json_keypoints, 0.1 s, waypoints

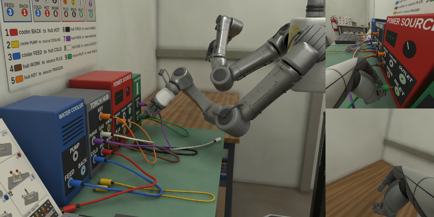R 504 -442 293, 37 21 -91, 43 -90 -3, 18, tips 15 27 134, 16 75 136, 7 47 80, -11 43 71. L 714 138 111, 63 -2 -77, 1 -100 3, 0, tips 17 -40 134, 17 -63 136, 7 -49 67, -11 -47 60. Base. Camera 330 1410 507, 23 -94 -27, -97 -23 0
{"right": {"points": [460.0, -467.1, 401.4, 496.0, -425.2, 293.2, 512.3, -459.0, 292.1], "thumb": [14.8, 27.4, 133.8], "index": [16.4, 75.4, 135.5], "middle": [6.7, 46.9, 80.3], "ring": [-10.5, 43.3, 71.3]}, "left": {"points": [637.6, 140.3, 204.0, 713.9, 127.7, 111.6, 713.7, 148.0, 111.0], "thumb": [16.8, -39.7, 133.8], "index": [17.3, -63.5, 136.1], "middle": [7.3, -49.0, 67.3], "ring": [-10.9, -47.1, 60.0]}, "base": [0.0, 0.0, 0.000]}

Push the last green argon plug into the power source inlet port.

{"right": {"points": [460.4, -467.7, 401.0, 496.3, -425.7, 292.8, 512.8, -459.8, 291.7], "thumb": [14.6, 27.5, 133.8], "index": [16.0, 75.5, 135.9], "middle": [6.7, 47.0, 80.0], "ring": [-10.5, 43.3, 70.2]}, "left": {"points": [651.1, 143.2, 165.9, 727.5, 131.2, 73.6, 727.3, 151.1, 73.0], "thumb": [19.8, -68.7, 120.8], "index": [23.3, -31.5, 121.1], "middle": [7.2, -48.7, 66.6], "ring": [-10.7, -46.9, 59.2]}, "base": [-0.1, -0.6, 0.000]}
